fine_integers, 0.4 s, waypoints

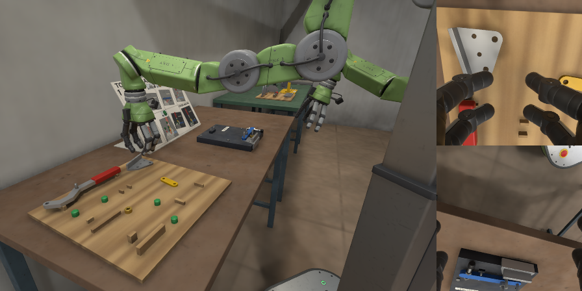R 371 -97 111, 15 31 -94, -91 42 0, 126, tips 18 -74 147, 18 74 147, -18 74 147, -18 -74 147. L 385 559 94, 0 -1 -100, -77 -63 1, 30, tips 18 23 146, 18 -23 146, -18 -23 146, -18 23 146. Base. Camera -330 617 391, 84 -38 -39, -40 -91 1
37096,-9667,11128,-15264,23826,2674,12610,1842,-7383,14668,1842,7365,14673,-1842,7365,14673,-1842,-7365,14673,38475,55949,9449,28332,-13416,9,2981,1806,2255,14644,1842,-2326,14633,-1842,-2265,14630,-1842,2268,14616,0,0,0

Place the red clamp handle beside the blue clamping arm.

37099,-9630,11125,-15265,23829,2674,12610,1842,-7381,14669,1842,7362,14675,-1842,7362,14675,-1842,-7362,14675,33675,71046,8741,28323,-13576,-21,3007,1802,2262,14642,1842,-2384,14640,-1842,-2325,14628,-1842,2192,14608,-15,5,0
